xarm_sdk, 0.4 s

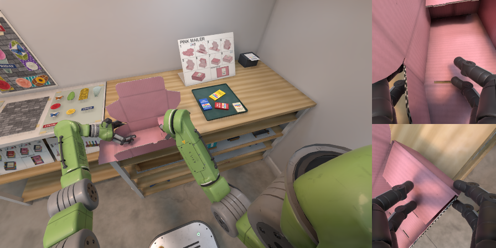R 526 -103 899, 50 -2 -86, -71 -58 -40, 60, tips 19 -38 146, 18 38 146, -18 38 147, -18 -38 146. L 633 95 856, 10 -84 -53, -99 -1 -17, 60, tips 18 38 146, 18 -38 147, -18 -38 146, -18 38 147. Base. Head -19 50. Camera 102 -25 1466, 61 -21 -76, -32 -95 0
right.set_servo_cartesian([525.8, -103.3, 899.0, -155.0, -17.8, -58.9])
right.set_gripper_position(407)
right.move_thumb(18.5, -38.5, 146.4)
right.move_index(18.4, 38.0, 146.5)
right.move_middle(-18.4, 37.8, 146.8)
right.move_ring(-18.4, -37.5, 146.0)
left.set_servo_cartesian([632.6, 95.3, 856.2, -162.3, -56.5, -104.3])
left.set_gripper_position(407)
left.move_thumb(18.4, 37.9, 146.4)
left.move_index(18.4, -38.5, 146.8)
left.move_middle(-18.4, -38.4, 146.5)
left.move_ring(-18.4, 37.6, 146.6)
base.move(0.0, 0.0, 0.0)
head.move(-18.9, 49.8)

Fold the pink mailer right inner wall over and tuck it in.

right.set_servo_cartesian([527.7, -102.3, 881.4, -171.2, -11.2, -41.6])
right.set_gripper_position(409)
right.move_thumb(18.5, -39.4, 147.2)
right.move_index(18.4, 38.2, 146.5)
right.move_middle(-18.4, 33.6, 146.7)
right.move_ring(-18.4, -36.1, 146.9)
left.set_servo_cartesian([630.4, 94.8, 844.8, -162.1, -56.3, -104.5])
left.set_gripper_position(304)
left.move_thumb(18.4, 38.0, 146.4)
left.move_index(18.4, -31.4, 145.8)
left.move_middle(-18.4, -38.4, 146.9)
left.move_ring(-18.4, 48.3, 148.4)
base.move(-0.1, 0.0, 0.0)
head.move(-18.8, 49.8)
